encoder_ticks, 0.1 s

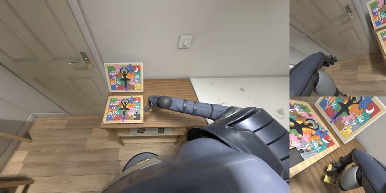R joints 6 52 -41 121 11 -65 58, 428 -241 60, 0 0 -100, 100 -2 0, 6, tips 15 35 124, 24 55 126, 6 58 125, -10 40 65, -22 39 58. L joints 48 117 -36 143 89 -55 42, 351 355 386, 0 0 -100, -100 0 0, 96, tips 15 12 123, 21 -106 124, 4 -106 125, -13 -107 122, -28 -104 102. Torso joints 797. Base. Head -26 54. Camera 116 -32 698, 53 -26 -81, -44 -90 0
2121,2638,1584,3423,2174,1312,2706,6,15,35,124,24,55,126,6,58,125,-10,40,65,-22,39,58,2594,3379,1634,3671,3056,1424,2524,96,15,12,123,21,-106,124,4,-106,125,-13,-107,122,-28,-104,102,797,0,0,2048,1754,2662

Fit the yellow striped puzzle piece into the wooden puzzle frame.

2141,2534,1560,3443,2080,1161,2777,3,16,38,124,24,54,125,6,57,125,-10,40,65,-21,39,58,2595,3380,1631,3669,3057,1426,2521,96,15,12,123,21,-106,124,4,-106,125,-13,-107,122,-28,-104,102,796,0,0,2048,1754,2662
